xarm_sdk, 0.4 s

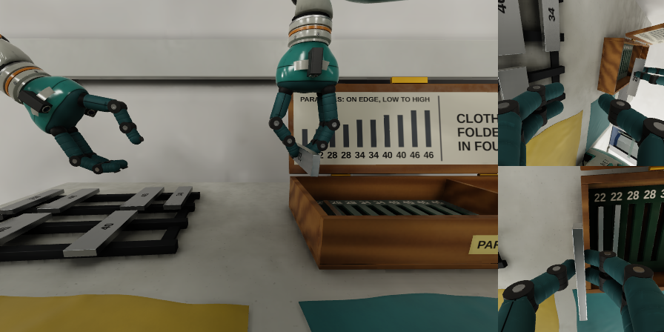R 524 -84 142, 0 1 -100, 0 -100 -1, 3, tips 0 -12 145, 12 9 146, -12 9 146. L 534 206 138, 3 -78 -62, 3 -62 78, 38, tips 0 28 145, 12 -27 146, -12 -27 147. Base. Head 0 12. Camera 198 0 184, 98 0 -21, 0 -100 0
right.set_servo_cartesian([524.4, -84.5, 141.7, -179.3, 0.2, 0.2])
right.set_gripper_position(23)
right.move_thumb(0.0, -11.6, 144.6)
right.move_index(11.5, 8.9, 146.3)
right.move_middle(-11.5, 9.0, 146.3)
left.set_servo_cartesian([534.1, 205.7, 137.7, 128.4, 0.0, 2.5])
left.set_gripper_position(258)
left.move_thumb(0.0, 28.2, 145.2)
left.move_index(11.5, -26.8, 146.3)
left.move_middle(-11.5, -27.4, 146.8)
base.move(0.0, 0.0, 0.0)
head.move(0.0, 12.1)

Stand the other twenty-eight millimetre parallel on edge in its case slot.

right.set_servo_cartesian([530.7, -121.6, 130.6, -179.3, 0.3, 0.2])
right.set_gripper_position(0)
right.move_thumb(0.0, 19.0, 125.8)
right.move_index(11.5, -15.2, 133.2)
right.move_middle(-11.5, -15.2, 133.3)
left.set_servo_cartesian([551.6, 266.5, 132.4, 143.3, 0.3, 3.2])
left.set_gripper_position(259)
left.move_thumb(0.0, 27.6, 145.5)
left.move_index(11.5, -27.6, 146.1)
left.move_middle(-11.5, -27.7, 146.7)
base.move(0.0, -0.1, 0.0)
head.move(0.1, 12.1)
